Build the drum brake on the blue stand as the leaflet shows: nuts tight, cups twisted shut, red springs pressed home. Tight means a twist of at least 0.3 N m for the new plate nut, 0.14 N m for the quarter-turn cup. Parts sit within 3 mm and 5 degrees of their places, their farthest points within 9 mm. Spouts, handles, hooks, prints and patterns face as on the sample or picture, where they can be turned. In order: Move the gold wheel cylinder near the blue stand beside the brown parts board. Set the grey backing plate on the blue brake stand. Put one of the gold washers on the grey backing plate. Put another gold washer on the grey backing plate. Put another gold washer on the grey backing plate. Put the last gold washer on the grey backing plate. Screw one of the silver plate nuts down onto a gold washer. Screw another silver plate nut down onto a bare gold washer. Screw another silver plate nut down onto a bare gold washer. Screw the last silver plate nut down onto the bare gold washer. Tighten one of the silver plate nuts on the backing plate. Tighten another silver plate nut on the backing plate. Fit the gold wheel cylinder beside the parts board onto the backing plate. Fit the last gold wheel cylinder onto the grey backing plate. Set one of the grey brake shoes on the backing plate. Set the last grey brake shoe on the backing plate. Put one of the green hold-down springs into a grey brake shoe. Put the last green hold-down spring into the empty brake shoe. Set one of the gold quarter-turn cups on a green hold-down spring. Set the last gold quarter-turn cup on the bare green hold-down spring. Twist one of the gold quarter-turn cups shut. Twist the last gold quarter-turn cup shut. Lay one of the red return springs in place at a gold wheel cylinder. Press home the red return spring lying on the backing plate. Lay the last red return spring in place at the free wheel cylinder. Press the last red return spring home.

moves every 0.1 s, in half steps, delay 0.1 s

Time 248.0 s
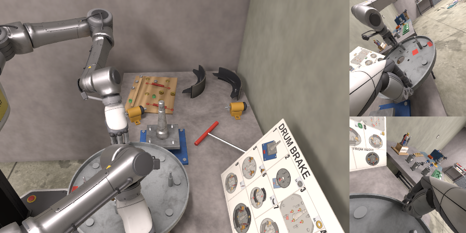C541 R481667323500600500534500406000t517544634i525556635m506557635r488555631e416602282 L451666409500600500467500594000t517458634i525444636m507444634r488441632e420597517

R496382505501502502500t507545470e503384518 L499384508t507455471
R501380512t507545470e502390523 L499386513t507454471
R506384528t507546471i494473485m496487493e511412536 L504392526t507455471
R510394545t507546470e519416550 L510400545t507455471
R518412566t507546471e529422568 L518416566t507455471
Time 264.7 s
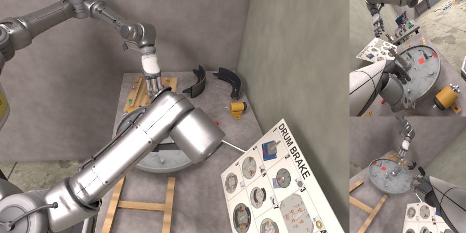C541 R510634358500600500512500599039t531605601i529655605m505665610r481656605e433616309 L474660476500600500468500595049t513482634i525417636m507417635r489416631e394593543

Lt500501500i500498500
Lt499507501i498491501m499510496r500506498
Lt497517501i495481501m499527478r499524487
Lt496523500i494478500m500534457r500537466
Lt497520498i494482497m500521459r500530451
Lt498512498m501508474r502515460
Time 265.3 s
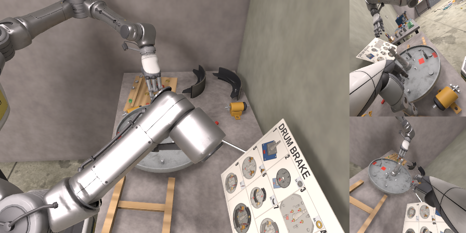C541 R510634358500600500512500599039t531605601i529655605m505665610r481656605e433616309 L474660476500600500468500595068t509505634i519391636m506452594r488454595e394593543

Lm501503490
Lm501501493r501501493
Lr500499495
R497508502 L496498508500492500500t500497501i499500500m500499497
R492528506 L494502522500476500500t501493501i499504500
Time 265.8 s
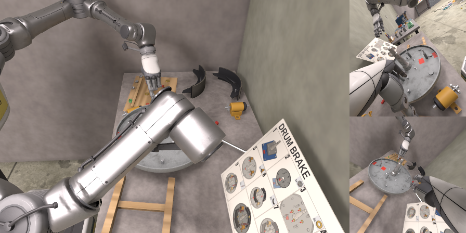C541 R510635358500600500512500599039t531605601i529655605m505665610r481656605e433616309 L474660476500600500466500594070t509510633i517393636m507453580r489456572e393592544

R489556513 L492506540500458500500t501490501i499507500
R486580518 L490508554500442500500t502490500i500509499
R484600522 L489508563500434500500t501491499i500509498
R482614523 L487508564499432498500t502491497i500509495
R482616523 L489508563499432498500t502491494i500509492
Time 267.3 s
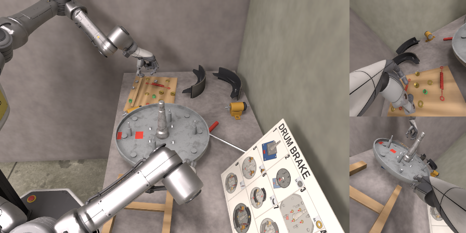C541 R505682366500600500512500599039t531605601i529655605m505666609r481656605e425644310 L467670523500600499412500452021t515478623i518427623m507453580r489457571e369595556

Rm500499502 L490522561501432502500t501496500
L491524563501432502500i500499500e529514492
L490526561501432502500t500498500
L490524561501430502500
Rm499498502 L489526563501430502500
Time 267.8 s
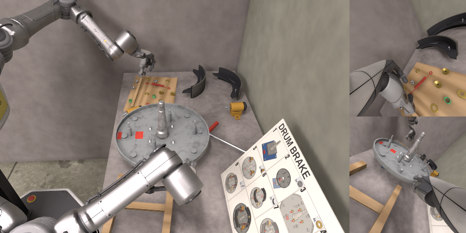C541 R505682366500600500512500599040t531605601i529655605m505667609r481656605e425645310 L465676540500600499455499411019t516474622i517425623m507453580r489456571e375599554

Rm499498503 L489528563501432502500
L490528561501432502500
Rm499498502 L490528561501432502500e541526482
Rm499495505 L489528560501432502500e544524478
Rm499498502 L491530546501446502500
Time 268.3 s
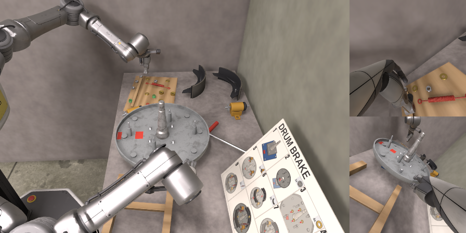C541 R505682367501600501512499599039t531605601i529655605m505665612r481656605e425644310 L462685558500600500519499402019t516474622i517425623m507453580r489456571e382605551

L494530526501468502500
Rm500500499 L497524510501486502500
Rm500499499 L497512500
Rm500499498
hold
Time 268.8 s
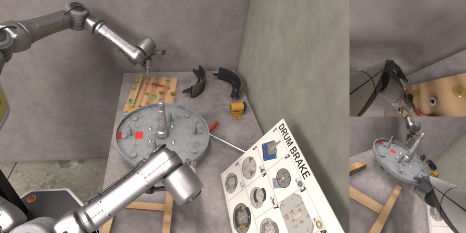C541 R505682367501600501512499599039t531605601i529655605m505666611r481656605e424644310 L461689561500600500529500404019t516474622i517425623m507453580r489456571e385608549

hold
Rm499498500
L499496498
Rm499499501
Rm500499502
Rm500499503 L499496498
hold
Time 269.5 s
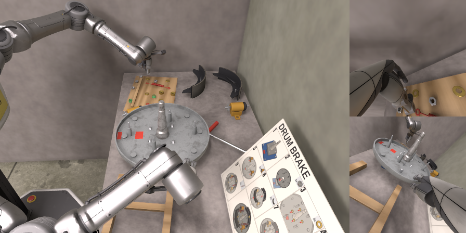C541 R505682366500600500512500599039t531605601i529655605m504665609r481656605e425644310 L462689561499600500529500404019t516474622i517425623m507453580r489456571e385608549

Rm500498503
Rm500497504 L499498498
Rm500498503
Rm500498503 L499500498
Rm500497504 L499514498
L502528499
Rm500498503 L502536499500500497500
Rm500499502 L500534500
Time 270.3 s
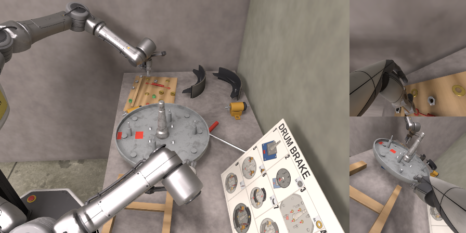C541 R505682366500600501512499599039t531605601i529655605m504665611r481656605e424644310 L462693561500600500529500404019t516474622i517425623m507453580r489456571e387611548

L497530500
Rm500499502 L499524498
Rm500498502 L499514498
Rm500497503 L497504500
hold
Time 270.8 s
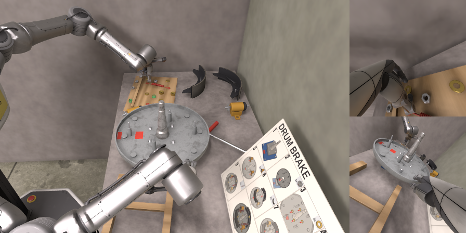C541 R505682366500600501512499599039t531605601i529655605m505666610r481656605e424644310 L462699561501600500529500404019t516474622i517425623m507453580r489456571e387614548

Rm500499501
Lt500498500i500501501
Rm500498502 Lt500499500i500500501
Lt500496499i500503499m500500498r500500498
Lt500495499i500505499m500500496r500500497
Lr500500497
Lt500497500i500503500m500500497r500500497
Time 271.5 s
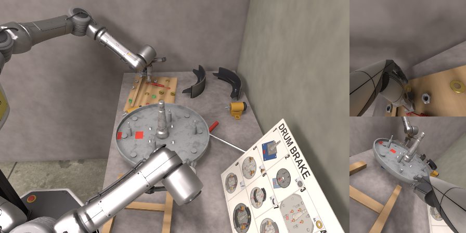C541 R505682367500600501512499599039t531605601i529655605m505666610r481656605e425644310 L462700561501600500529500404011t517469621i518429622m507453577r489456569e387614548

Lt500497500i500503500m500500497r500500497
Lt500497500m500500497r500500497
Lt500497500i500503500m500500497r500500497
Lt500497500i500503500m500500497r500499497
Lm500500497
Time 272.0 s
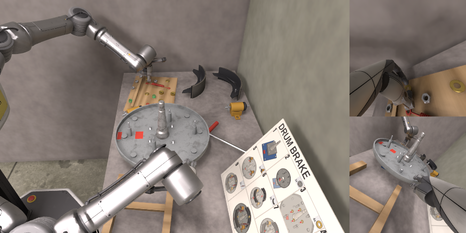C541 R505682366500600501512499599039t531605601i529655605m505666610r481656605e425644310 L462700561501600500529500404007t517466622i518432622m507453572r489456564e387614548

Rm500497503 Lt500497499m500499498r500499498
Lt500496499i500504499m500499498r500499499
Lt500497499i500503499
Lt500499500i500501500m500501500
Lt500501500i500499500m500501501r500501501
Rm500497504
Lt500502500i500498500
hold
Lt499504500i499496500
Lt499508501i499493501m500500503r500500502
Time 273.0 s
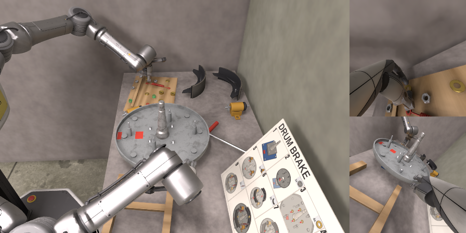C541 R505682366500600501512499599039t531605601i529655605m505666610r481656605e424644310 L462700561501600500529500404009t517467621i518431622m507453570r489456563e387614548

Lt499509500i499491501m500500506r500501505
Rm500497503 Lt499508501i499492502m500500507r500501506
Lt499506501i499494502m500500506r500500505
Lt500501501i499497502m500500504r500500504
Lt500498500i500501500r500500502
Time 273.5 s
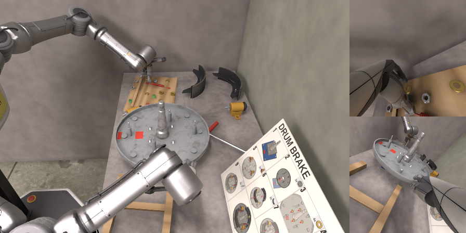C541 R505682366500600501512499599039t531605601i529655605m505666610r481656605e424644310 L462699561501600500529500404022t515477622i517423623m507453579r489456570e387614548

Lt500494499i500504499m500500498r500500498
L499498498t501494499m500500496
L499478498t500495499i500504499r500500497
L499456498t500497500i500503500m500500497r500500497
L497444500t499503501i499498502m500500504r500500503
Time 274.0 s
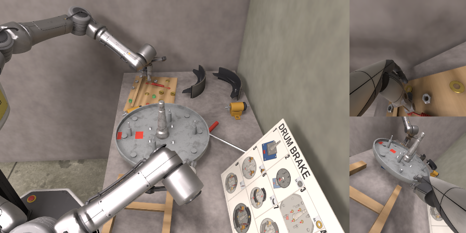C541 R505682367500600501512499599039t531605601i529655605m505666610r481656605e425644310 L462696561501600500529500404013t516470621i518428622m507453576r489456567e386612548

L498450497
L499468498
Li500499500
hold
hold
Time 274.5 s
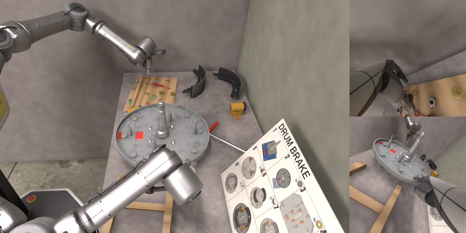C541 R505682367500600501512499599039t531605601i529655605m505666610r481656605e425644310 L462689561501600500529500404018t516474622i517425624m507453580r489456571e385609549

hold
L497512500e513504493
L498528501501500502500
L498536501
L497534500
L497528500
